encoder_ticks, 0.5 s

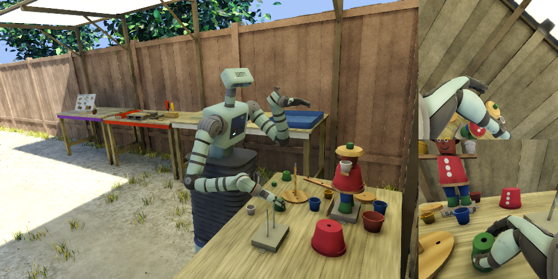R joints 0 32 0 116 46 -50 73, 482 -278 37, 37 64 -67, 87 -50 0, 41, tips 13 11 104, 18 63 105, 3 66 105. L joints 65 0 -16 131 38 -117 147, 494 -30 470, 48 -87 -8, -87 -48 5, 81, tips 13 10 103, 18 -89 104, 3 -90 105. Torso joints 184. Base. Camera 922 -1418 728, -56 78 -28, 82 56 -8
2046,2412,2052,3373,2575,1475,2879,41,13,11,104,18,63,105,3,66,105,2787,2053,1868,3535,2476,722,3719,81,13,10,103,18,-89,104,3,-90,105,184,0,0,2048

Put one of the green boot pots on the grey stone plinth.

2064,2414,2108,3465,2577,1326,3013,26,13,25,102,17,53,103,3,59,104,2787,2053,1869,3535,2476,721,3719,81,13,10,103,18,-89,104,3,-90,105,184,0,0,2048
